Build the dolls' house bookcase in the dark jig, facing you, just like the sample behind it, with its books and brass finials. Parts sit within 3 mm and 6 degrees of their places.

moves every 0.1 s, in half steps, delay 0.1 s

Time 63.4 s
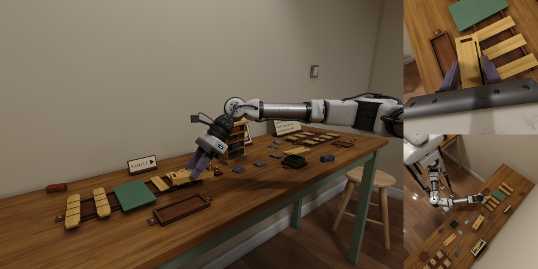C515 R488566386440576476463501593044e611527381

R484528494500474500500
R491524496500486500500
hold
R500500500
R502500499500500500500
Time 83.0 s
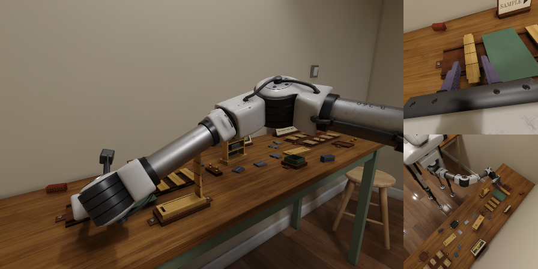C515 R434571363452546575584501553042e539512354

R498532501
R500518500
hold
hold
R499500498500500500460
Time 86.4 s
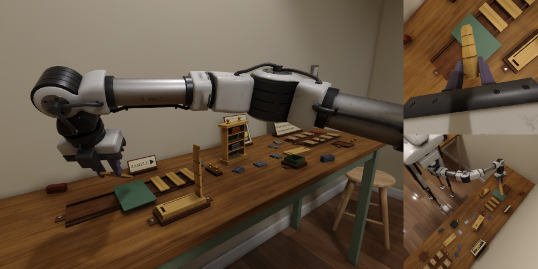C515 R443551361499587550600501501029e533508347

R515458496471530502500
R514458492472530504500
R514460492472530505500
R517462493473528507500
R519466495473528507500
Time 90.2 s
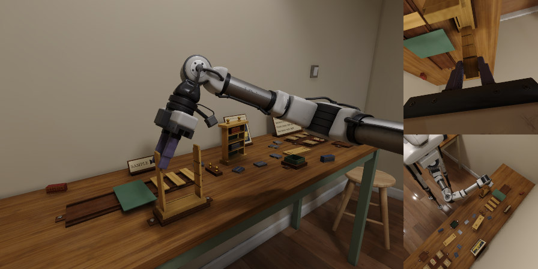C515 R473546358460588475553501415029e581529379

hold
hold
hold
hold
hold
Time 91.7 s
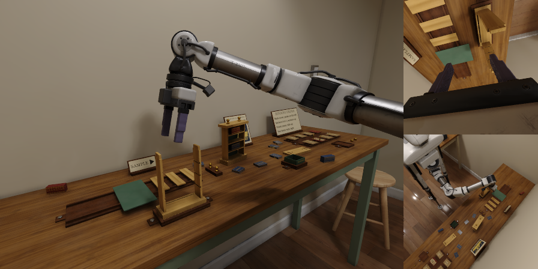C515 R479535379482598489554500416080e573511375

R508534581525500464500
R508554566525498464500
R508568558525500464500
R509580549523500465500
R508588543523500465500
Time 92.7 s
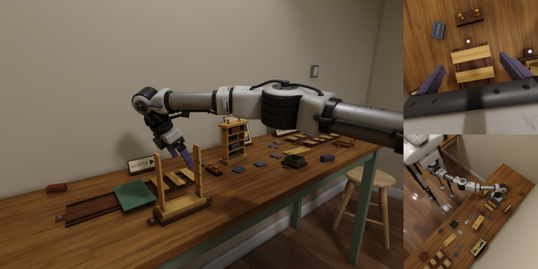C515 R482566407538590524554499416109e544516359

R498518501
hold
hold
hold
R502518499
R502536501
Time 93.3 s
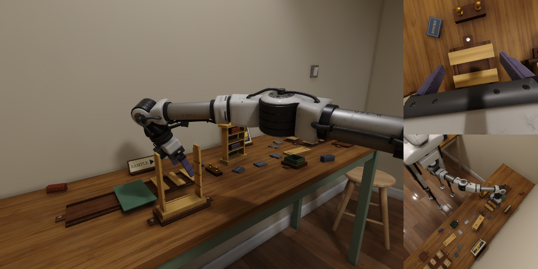C515 R482571408539589525554500416109e543519359

R502544501
R501534502
R500518500
hold
hold
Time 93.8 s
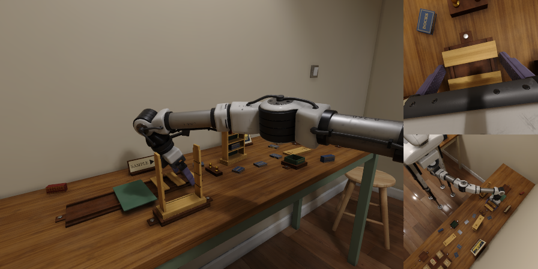C515 R483579408539589525554500416109e544523360

R500500500500502500460
R500500500500502500460
R500500500500500500460
hold
hold
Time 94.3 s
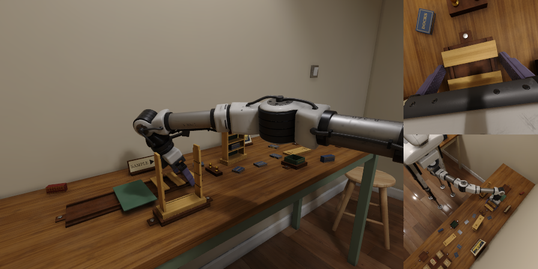C515 R483579408539589525554500416104e543523360

R500500500500500500490
R500500500500500500490
R500500500500500500490
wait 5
R500486500
R500468500500498500500
R502434493500486500500
R503408487500472500500
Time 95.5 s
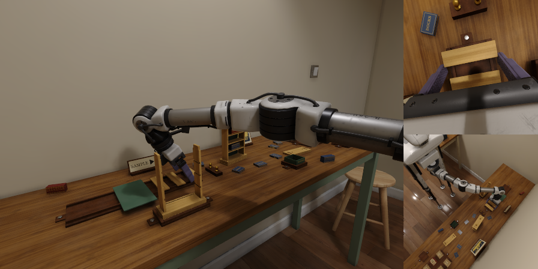C515 R483575408539589525555500416101e544522360

R505390482501464502500
R504386478498462501500
R504384478500460500500
R502384479500460500500
R505390474500460500500
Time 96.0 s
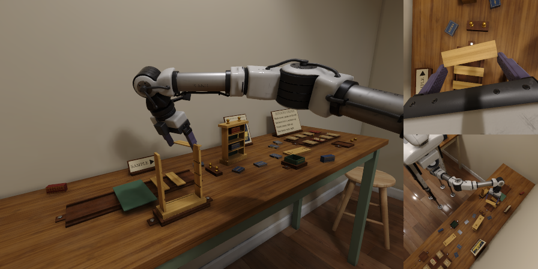C515 R484547403528589537579501438101e555505364

R507400465498460499500
R511416449500460500500
R515436434500460500500
R520460416500460500500e555470510
R523480402498460499500
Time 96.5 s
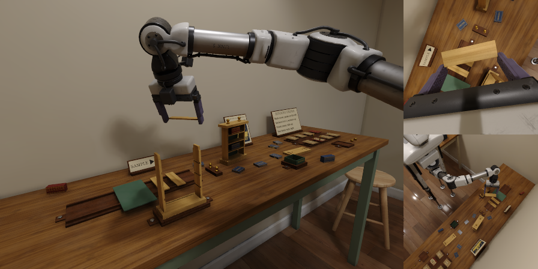C515 R486526391513588545595501469101e566490365

R524494392498460501500
R526502389498460501500
R523518394498460501500
R520536405498460499500
R515560419499460498500
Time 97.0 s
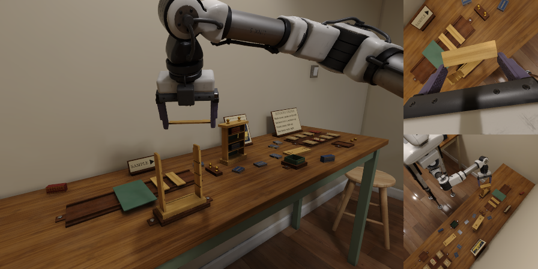C515 R492526365497588547600501505101e578486367

R511578435500460500500
R507596448498460501500e514552529
R505608459498460501500
R503614464498460501500
R502608468500464500500
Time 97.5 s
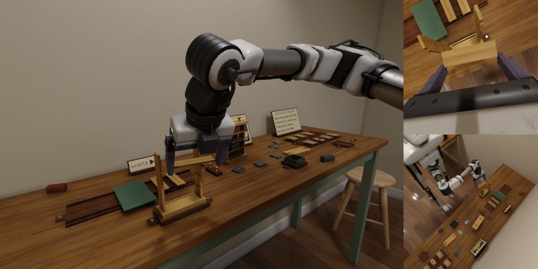C515 R495548351481588543592501538101e582495372

R499592482500474500500
R495572495500484500500
R495542504
hold
hold
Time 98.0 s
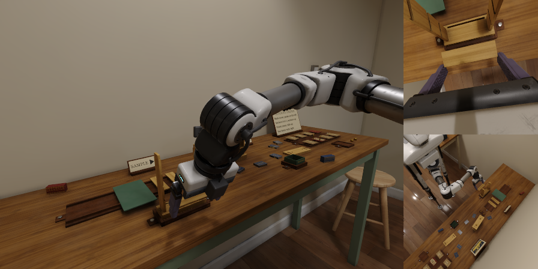C515 R494567348474588540585501553101e583505376

hold
hold
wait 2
R493508512499500498500
R487514527501500498500
R482512532
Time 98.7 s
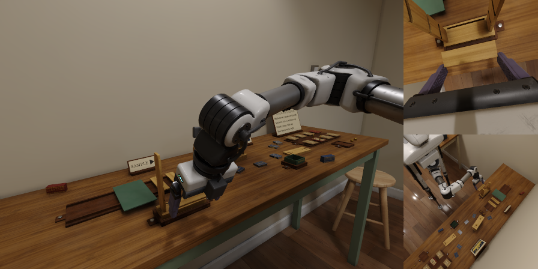C515 R493567349475588540585500553101e583506376

R483504529502500499500
R485500523
R489500520
R490500517
R490500515
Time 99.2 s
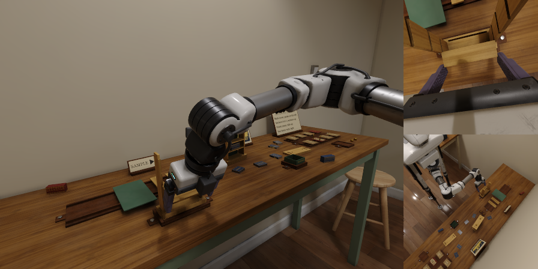C515 R490568356476588540585499553101e582507376

R494500510
hold
hold
hold
hold
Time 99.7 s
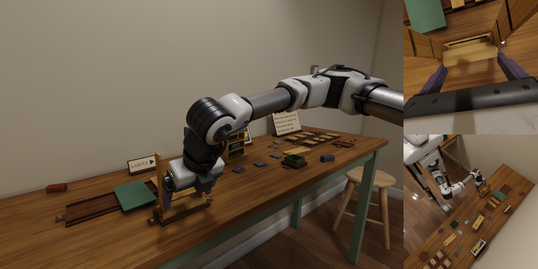C515 R489568357475588540585499553101e582507376

hold
R497500503
R495502505500500500510
R495502505500500500508
hold
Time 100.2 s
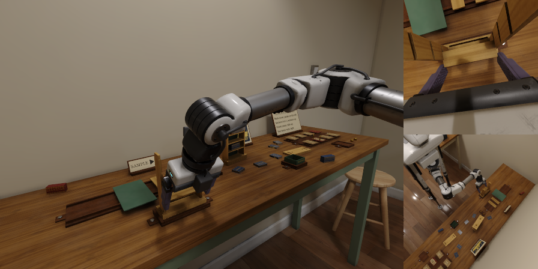C515 R488568358475588540585499553101e582507376

hold
hold
hold
hold
R504500493
R508500485
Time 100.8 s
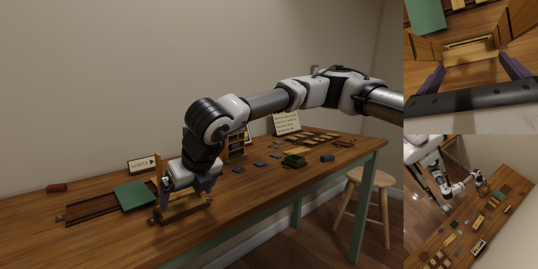C515 R488569358475588540585499553109e582508376

R512500482
R510500485
hold
hold
hold
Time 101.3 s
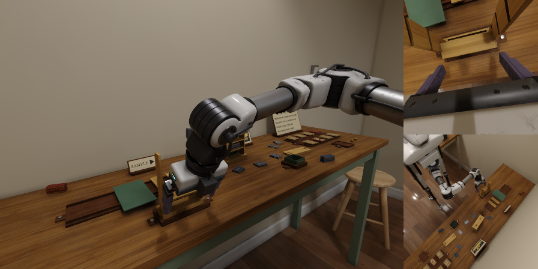C515 R490569355475588541585499553109e582507376

R500500500500500500461
hold
hold
hold
hold
hold
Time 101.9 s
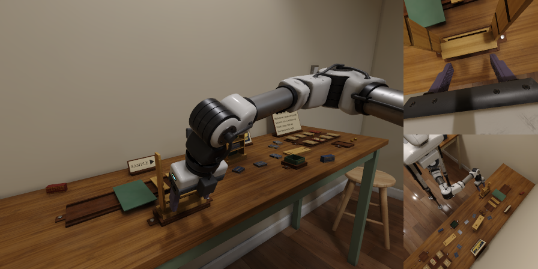C515 R490569355475588541585499553070e582507376

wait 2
R496500507
R491500513
R492502515
R492502510
R493500512
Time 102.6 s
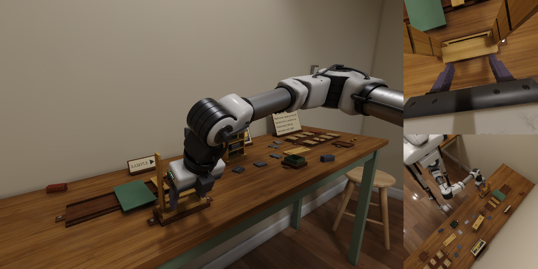C515 R489569357475588540585499553070e582507376

R491500513
R494500510
R496500507
hold
hold
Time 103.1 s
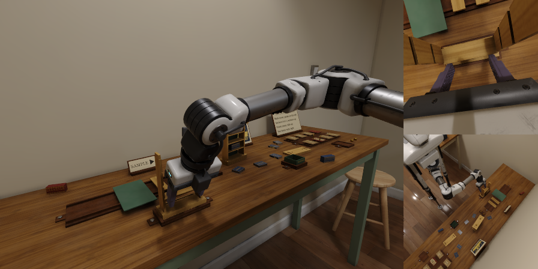C515 R487569359475588540585499553070e582508376

hold
R506498490
R514492482
R530476475500502500500
R549462480
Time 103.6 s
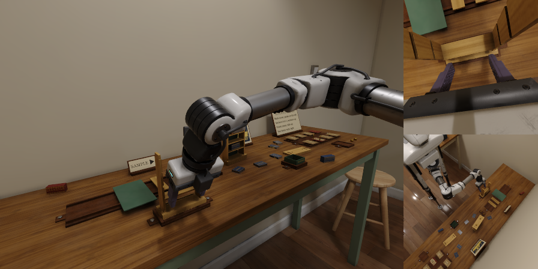C515 R489568357475588541585499553070e582507376

R570458506502504501500
R587464536505506503494
R597478552505508503500
R600488556504508501500
R600494556504508501500
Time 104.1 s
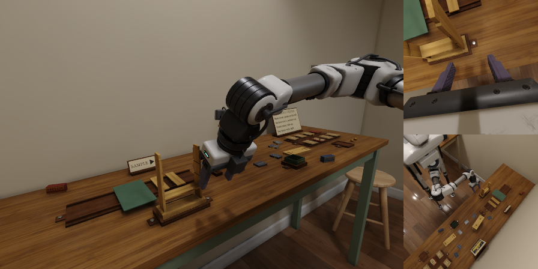C515 R509560363476586544587499549064e601502377

R601496557505508503500
R603500557505508503500
R602500555504508501500
R602500555504508501500
R600500556504508501500
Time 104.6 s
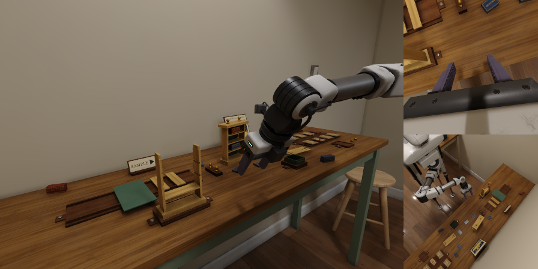C515 R534559377477584549590499543064e632504372

R603500557505508503500
R601498557505506503500
R603498557505506503500
R602500555504508501500
R602500555504508501500
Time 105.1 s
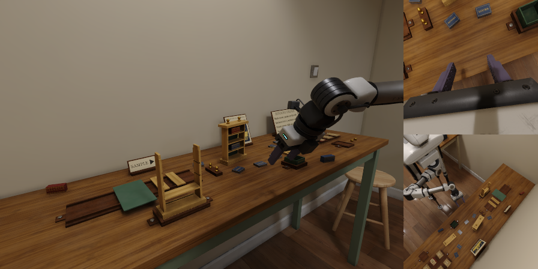C515 R560559391478581554593500538064e660509356

R602500555504508501500
R603500557505508503500
R602500555505508503500
R600500556506508500500
R600500556506508500500
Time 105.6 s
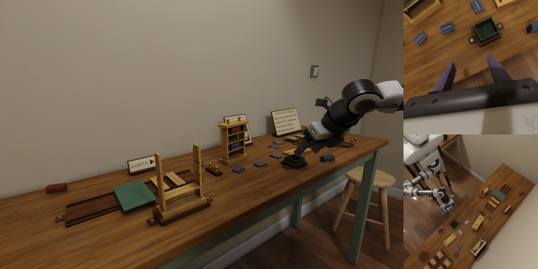C515 R585559405481579558595500531064e678517336

R603500557506508500500
R605500556504508501500
R602500555504508501500
R600502556505506503500
R595508553504506501500
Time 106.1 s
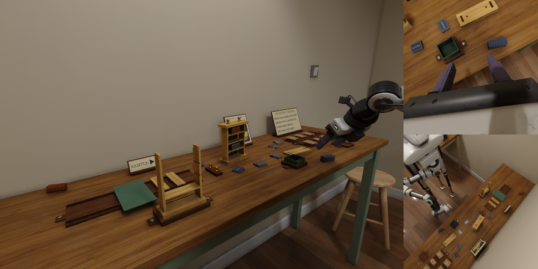C515 R611559419484576563597499525064e686522322

R587516547504506501500
R558532532504506501500
R533544516
R510534506
R502514501
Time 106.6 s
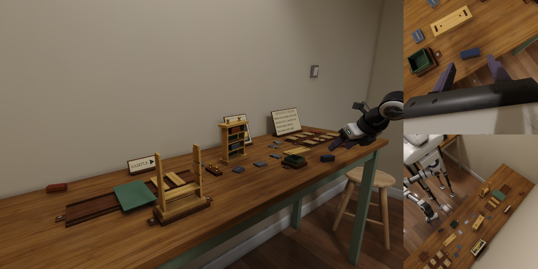C515 R627565427486574566598500521064e688529316

hold
hold
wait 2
R492520517500498500500
R486540533500496500500
R484552540500496500500
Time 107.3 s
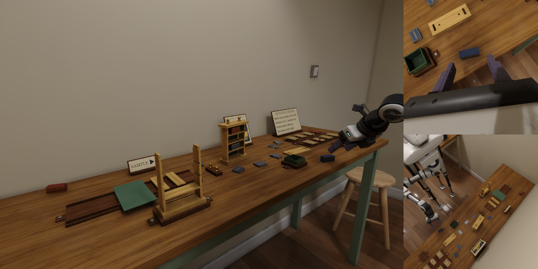C515 R627567428486574566598499522064e688531317

R489548534499496498500
R491540527
R494532522
R497518511
R499506504
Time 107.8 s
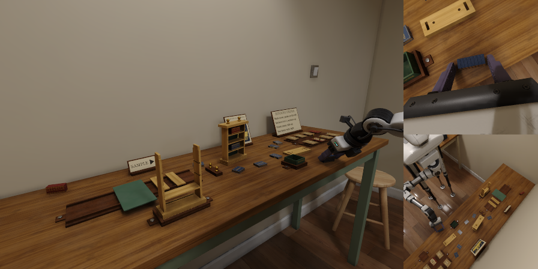C515 R624578437484574565597499524064e685537324

hold
R500500500500500500460
R500500500500500500460
R500500500500500500460
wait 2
R500500500500500500460
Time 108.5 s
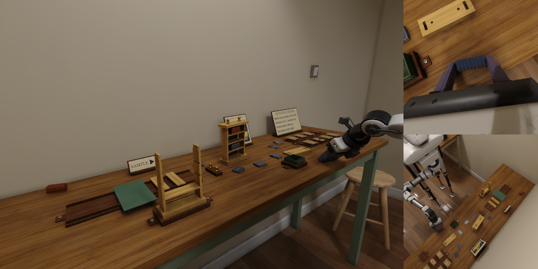C515 R623579437485574565597499524052e684537325

R500500500500500500490
R500500500500500500490
R500500500500500500490
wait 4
R500486500
R498468499e502478499
R487442491500498500500e502460501
R472424483500496500500
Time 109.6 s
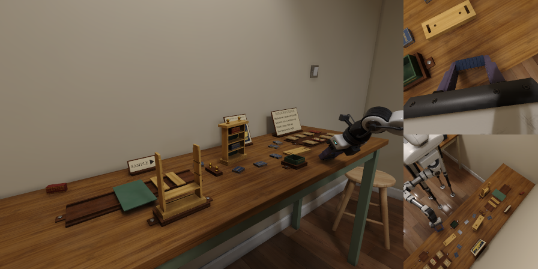C515 R623575437484574565597499524051e685536325

R457412472500496500500
R443408466500494500500
R430420457500492500500
R420438449501492502500
R409460442501494502500
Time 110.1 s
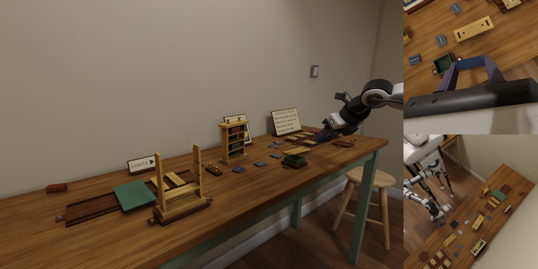C515 R610554428481574564596499529051e684523326

R403476440500494500500
R400488438500492500500
R400496438500492500500
R400502436498494501500e471472547
R400502436500494500500
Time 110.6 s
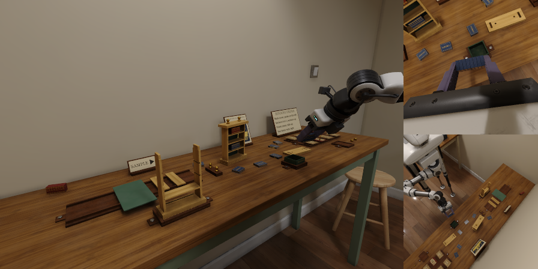C515 R586550413477574563594499535051e680517334

R400502436500494500500
R400502436500494500500
R400500436498494501500
R402500436498494501500
R402500438500494500500
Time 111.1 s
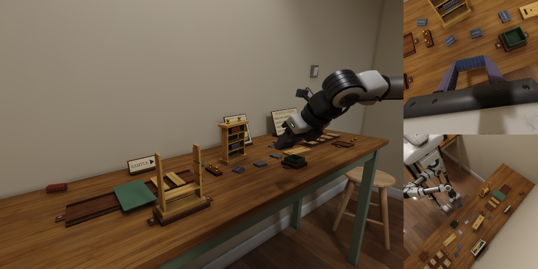C515 R560550397474574562592499539051e667510350

R400502436500492500500e404466568
R400502436500492500500
R400500436500494500500
R400500438500494500500
R400502438500494500500
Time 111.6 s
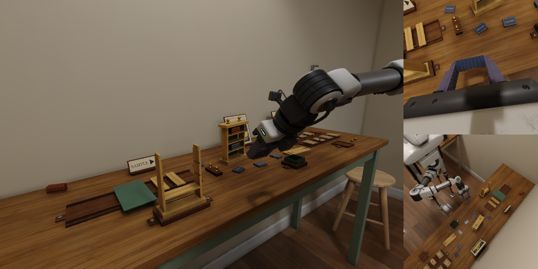C515 R535550381471574561590499544051e643502366

R402502436500494500500
R402502436500494500500
R400502436498492501500e366516526
R400504436500492500500e367526520
R402512436500494500500
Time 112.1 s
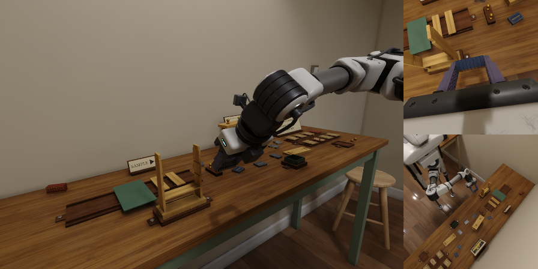C515 R510551365468575558587499549051e610499376

R405518441500494500500
R415526469
R430534501501496502500
R448538529
R465534539
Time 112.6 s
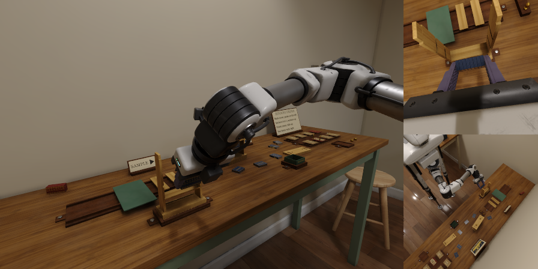C515 R489557357466574558585499552051e583503376

R481520530
hold
hold
hold
hold
R495508512
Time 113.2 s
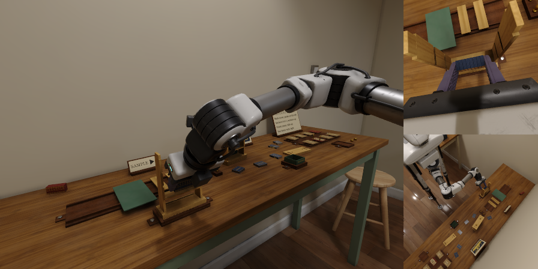C515 R486561362465574557585499553051e582507376

R491516519
R493518519
R496512507
R497508503
R498506501500500500510
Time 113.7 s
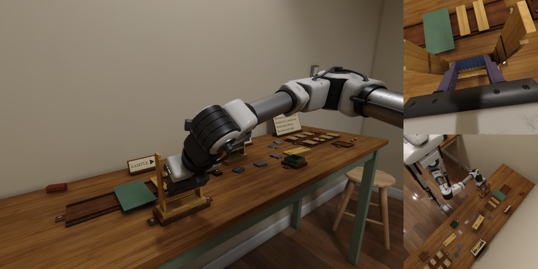C515 R484563365465574557585499553051e582508377

R500504500500500500508
hold
hold
hold
hold
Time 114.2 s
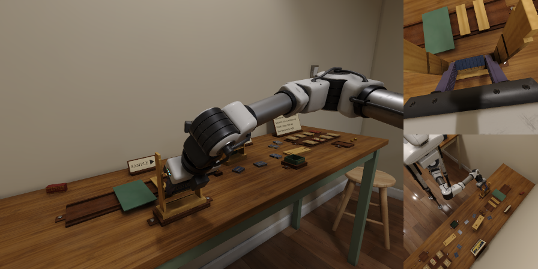C515 R484564365465574557585499553061e582509377

hold
hold
R513484480
R526466460
R528440457
R519420470
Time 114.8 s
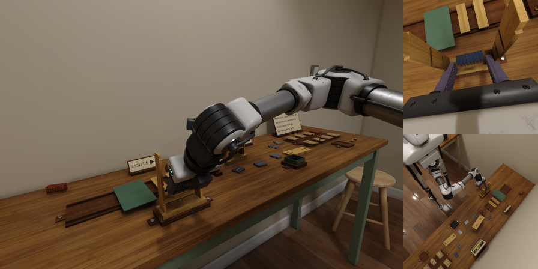C515 R486561361465574557585499553059e582507376

R509402487
R503390495
R497384505500496500500
R493386512500490500540
R486404525500478500540e527490501
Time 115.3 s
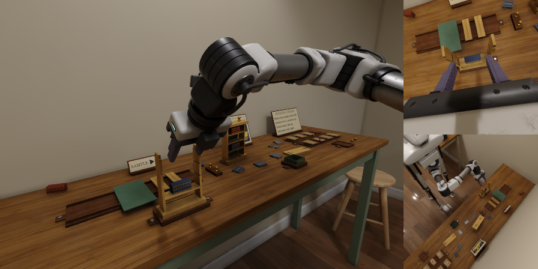C515 R489537357464574557584499554059e585496373

R478428533502466501540e525530516
R476462540502460501540e527552524
R476484540503460503531e533552522
R476496540501460504500
R475500538501460504500
